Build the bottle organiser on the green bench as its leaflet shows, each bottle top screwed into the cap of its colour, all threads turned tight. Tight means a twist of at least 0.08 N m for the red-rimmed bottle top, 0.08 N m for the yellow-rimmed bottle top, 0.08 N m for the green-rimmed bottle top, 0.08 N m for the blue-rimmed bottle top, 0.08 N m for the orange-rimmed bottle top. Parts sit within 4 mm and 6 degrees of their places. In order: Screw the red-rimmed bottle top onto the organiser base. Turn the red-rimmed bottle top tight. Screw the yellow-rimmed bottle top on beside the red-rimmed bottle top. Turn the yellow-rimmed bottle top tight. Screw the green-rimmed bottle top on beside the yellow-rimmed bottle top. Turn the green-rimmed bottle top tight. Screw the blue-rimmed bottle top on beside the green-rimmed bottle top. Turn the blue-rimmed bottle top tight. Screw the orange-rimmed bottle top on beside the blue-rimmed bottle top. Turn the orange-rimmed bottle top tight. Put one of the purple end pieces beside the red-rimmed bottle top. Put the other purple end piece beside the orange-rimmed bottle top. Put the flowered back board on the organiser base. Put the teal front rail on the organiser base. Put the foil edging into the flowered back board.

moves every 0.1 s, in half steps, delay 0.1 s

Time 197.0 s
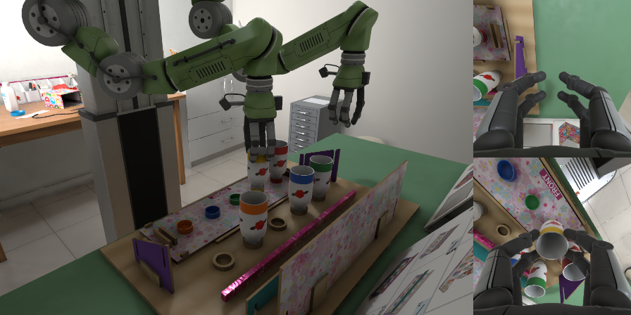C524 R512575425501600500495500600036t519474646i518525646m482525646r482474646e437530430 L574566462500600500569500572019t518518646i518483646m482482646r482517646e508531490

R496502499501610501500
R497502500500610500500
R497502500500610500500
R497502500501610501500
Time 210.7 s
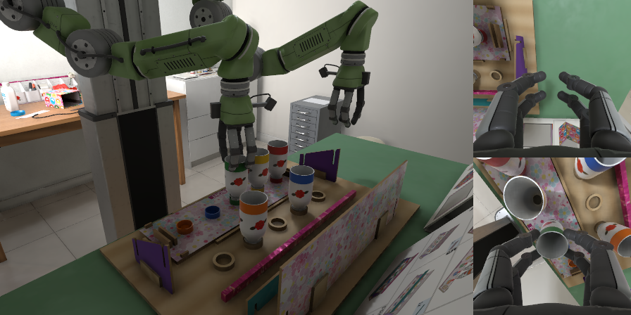C524 R499574412500600500530500405036t519474646i518525646m482526646r482475646e423517428 L574566462500600500569500572019t518518646i518483646m482482646r482517646e508532490

R497502500500606500500
R497502500500610500500i501498500
R497500500500610500500t499502500m501497500r501503499
R497500500500610500500
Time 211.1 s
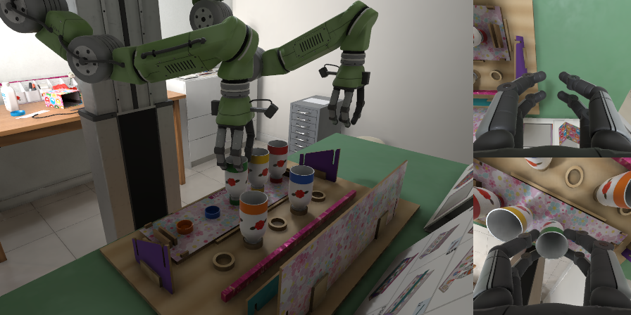C524 R499575412500600500458500409036t519473646i518525646m482527646r482475646e424521428 L574566462500600500569500572019t518518646i518483646m482482646r482517646e508532490

R497502500500610500500
R497502500500608500500
R496502501500608500500r501503500
R497502500500610500500
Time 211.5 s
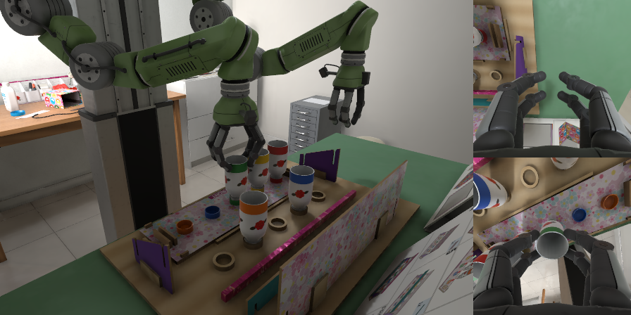C524 R499575412500600500405500470037t518473646i518526646m482527646r482474646e424524428 L574566462500600500569500572019t518518646i518483646m482482646r482517646e508532490

R497502500501610499500m501498500
R497500500501610499500
R497502500501610501500
R497502500501610501500
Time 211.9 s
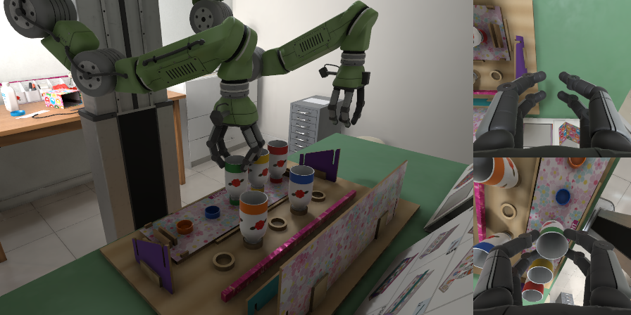C524 R499575412501600500414501551037t518473646i518526646m482527646r482474646e424528428 L574566462500600500569500572019t518518646i518483646m482482646r482517646e508532490

R497500503500608500500
R497502500500608500500
R497502500501610501500
R497500500501610501500
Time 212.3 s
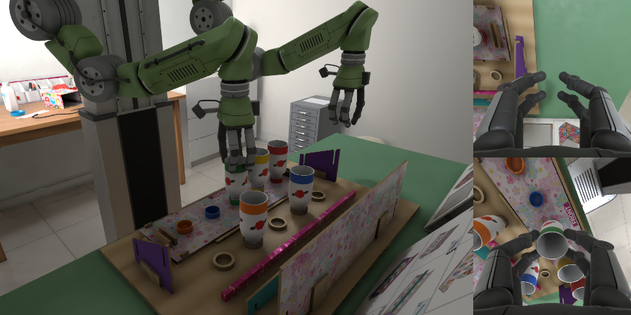C524 R499575412501600500479500598037t518473646i518526646m482527646r482474646e425531428 L574566462500600500569500572019t518518646i518483646m482482646r482517646e508532490

R499502501500610500500
R499502501500610500500
R497500500501608499500
R497500500501608499500
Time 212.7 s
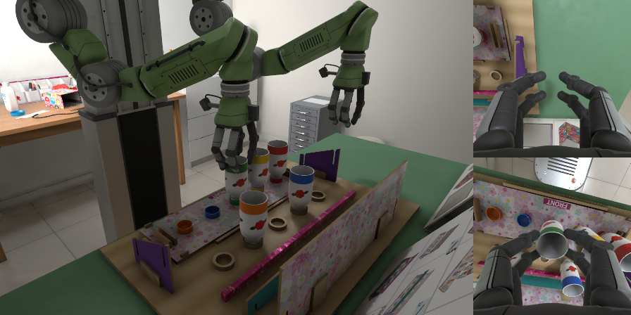C524 R499575412500600500559500581037t518473646i518526646m482527646r482474646e426534428 L574566462500600500569500572019t518518646i518483646m482482646r482517646e508532490

R497500500500610500500
R499500501501610501500
R497502500500610500500
R497502500500606500500t500501499r500502499
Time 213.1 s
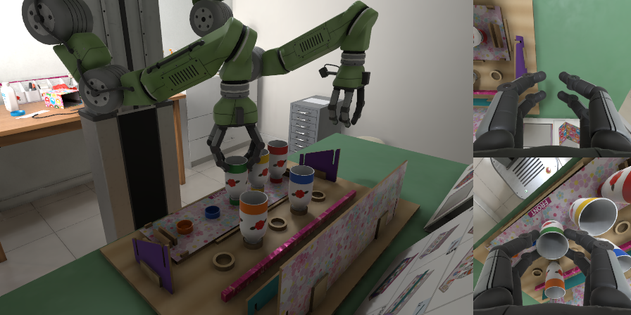C524 R499575412500600500599500511037t518473646i518526646m482527646r482475646e427537428 L574566462500600500569500572019t518518646i518483646m482482646r482517646e508532490

R497500500501594499500t500501500i500499500m500499500r500501500
R497500500501582499500t500499500i500501500m500501500r500499500
R497500500500562500500i500502500m500502500
R497500500500542500500t500498500i500502500m500502500r500498500
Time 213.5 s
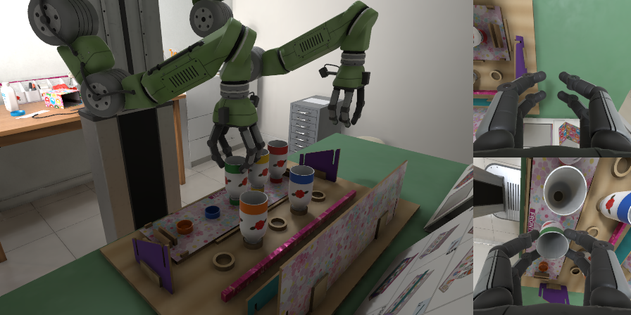C524 R499575412501600500581500442038t518473646i518526646m482528646r482474646e427539428 L574566462500600500569500572019t518518646i518483646m482482646r482517646e508532490

R497498500500528500500t500497500i500503500m500503500r500497500
R497496500500510500500t500496500i500504500m500503500r500496500
R499496501500464500500t500498500i500503500
R497496500500418500500t500499500i500502500r500497500
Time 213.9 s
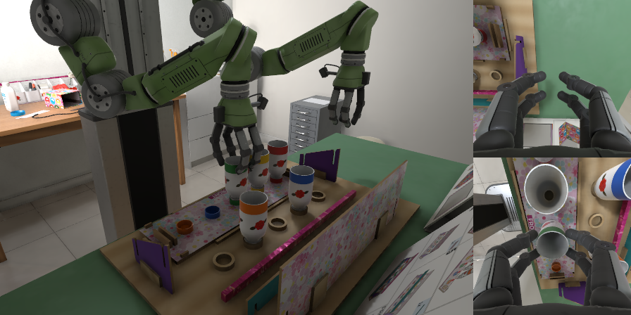C524 R499575412500600500567500425044t518470646i518530646m482531647r482471646e428539428 L574566462500600500569500572019t518518646i518483646m482482646r482517646e508532490

R497498500500398500500t500499500m500501500
R497498500500396500500i500501500r500498500e496486501
R497498500500396500500
R497500500499396499500
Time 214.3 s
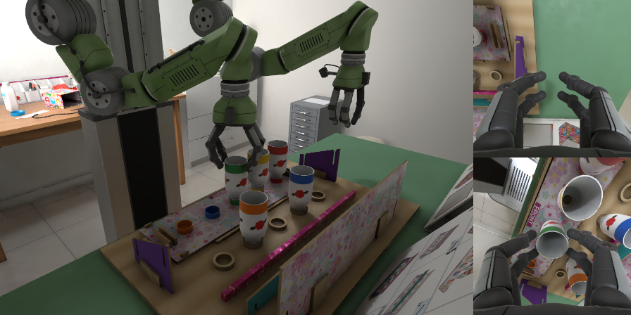C524 R499575412500600500599500486048t518468646i518531646m482532647r482468646e427537428 L574566462500600500569500572019t518518646i518483646m482482646r482517646e508531490

R497500500499396499500
R499498501500396500500
R499500501500398500500
R497500500500398500500
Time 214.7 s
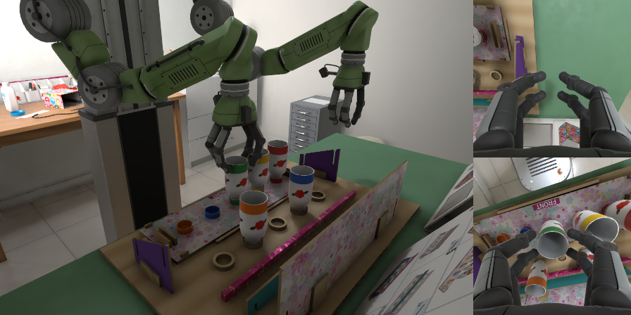C524 R499575412500600500580500561048t518468646i518532646m482532647r482468646e426535428 L574566462500600500569500572019t518518646i518483646m482482646r482517646e508531490

R497498500500396500500
R497498500499396499500
R497500500499396499500
R499498501500396500500
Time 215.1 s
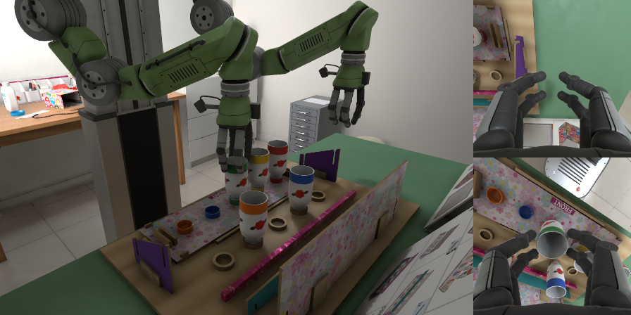C524 R499575412500600500513500599048t518468646i518532646m482532646r482468646e426532428 L574566462500600500569500572019t518518646i518483646m482482646r482517646e508531490

R499498501500396500500
R497500500499396499500
R497500500499396499500
R497498500500398500500
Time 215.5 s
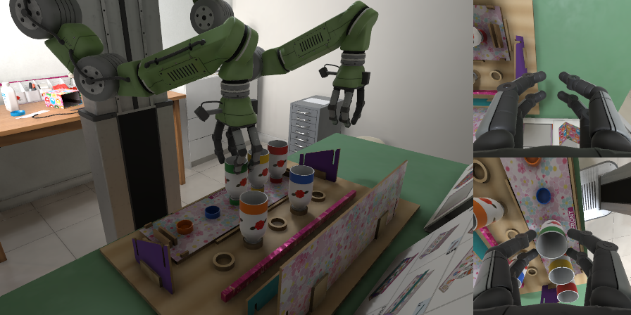C524 R499575412500600500438500579048t518468646i518532646m482532646r482468646e425530428 L574566462500600500569500572019t518518646i518483646m482482646r482517646e508531490

R497498500500398500500
R496500501500396500500
R497498500499396499500 L497498500
R497498500499396499500t500502500i500498500m500497500r500502500
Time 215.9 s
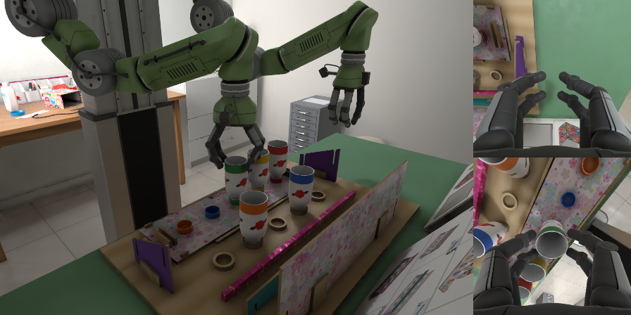C524 R499575412500600500401500511048t518468646i518532646m482532646r482468646e425527428 L574566462500600500569500572019t518518646i518483646m482482646r482517646e508531490

R497498500500396500500t500504500i500495500m500495500r500505500
R497500500500404500500
R499500501500440500500t500504500i500496500m500495500r500504500
Rt500504500i500496500m500496500r500504500e496484501
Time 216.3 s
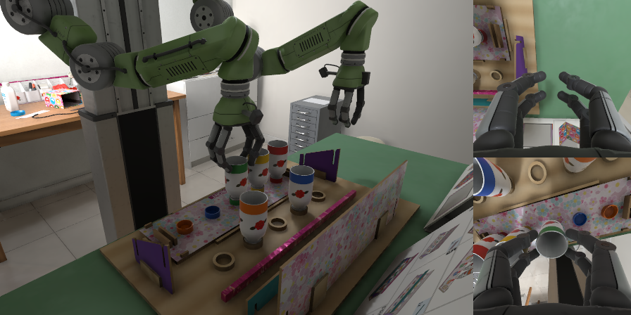C524 R499575412500600500421500439041t518471646i518528646m482528646r482471646e424524428 L574566462500600500569500572019t518518646i518483646m482482646r482517646e508531490

R497498500t501500500i500498500m500498500r500501500
Rt500502500i500495499m500496499r500504499
R497500500501508499500
R497500500501544499500
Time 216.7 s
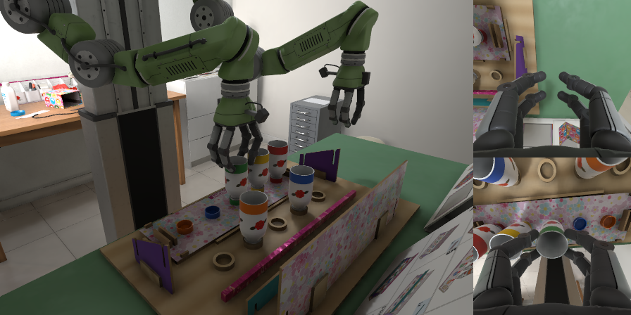C524 R499575412500600500427500432039t519472646i518527647m482526647r482473646e424523428 L574566462500600500569500572019t518518646i518483646m482482646r482517646e508531490

R499498501500582500500t500502499
R499498501500598500500i500497499
R497500500500600500500
R497498500500602500500
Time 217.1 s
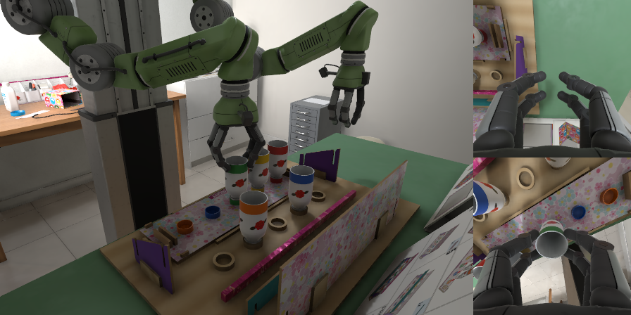C524 R499575412500600500403500477038t518472646i518526646m482526646r482474646e424525428 L574566462500600500569500572019t518518646i518483646m482482646r482517646e508531490

R497498500500602500500
R497498500500600500500
R497498500500602500500
R499498499500602500500
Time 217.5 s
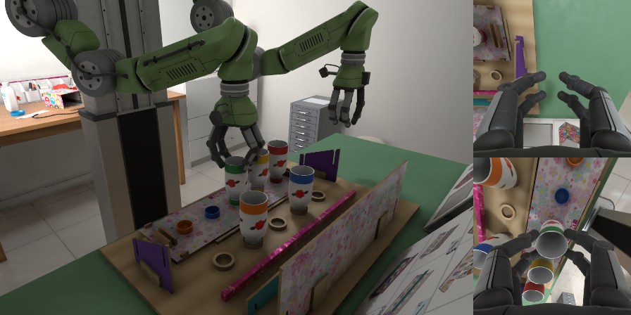C524 R499575412500600500414500551038t518472646i518526646m482525646r482474646e424528428 L574566462500600500569500572019t518518646i518483646m482482646r482517646e508531490

R497500500500602500500
R497500500500602500500
R497500500501602501500
R497498500501602501500
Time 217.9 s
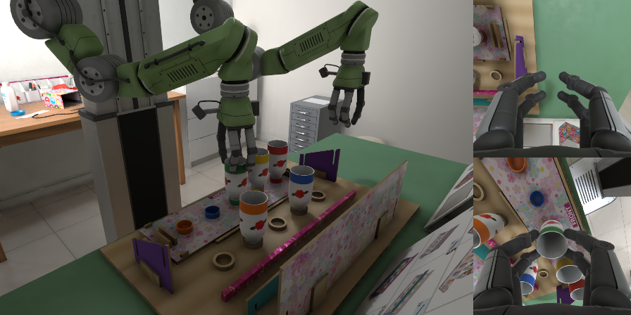C524 R499575412500600500475501597038t518473646i518526646m482526646r482474646e425531428 L574566462500600500569500572019t518518646i518483646m482482646r482517646e508531490

R497498500500602500500
R497500500500602500500
R497500500501600499500
R497498500501600499500
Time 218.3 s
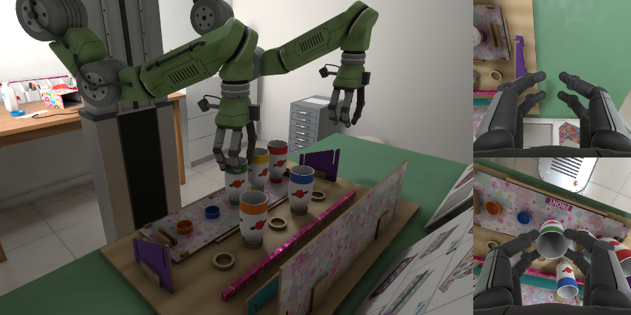C524 R499575412500600500551500586038t518473646i518526646m482526646r482474646e426534428 L574566462500600500569500572019t518518646i518483646m482482646r482517646e508531490

R497498500500602500500
R497500500500602500500
R497500500500602500500
R497498500503602500500
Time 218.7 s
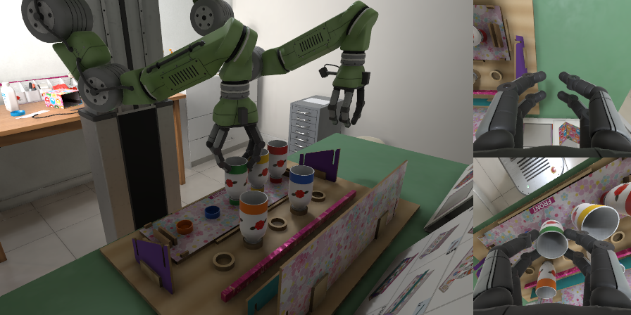C524 R499575412500600500596500526038t518473646i518526646m482526646r482474646e427536428 L574566462500600500569500572019t518518646i518483646m482482646r482517646e508531490

R497498503503600500500i500498500m500498500r500502500
R496500501500590500500t500501500i500499500m500499500r500501500
R497500500500580500500t500499500i500501500m500500499r500499500
R499500501500562500500t500498500i500501500m500501500r500499500
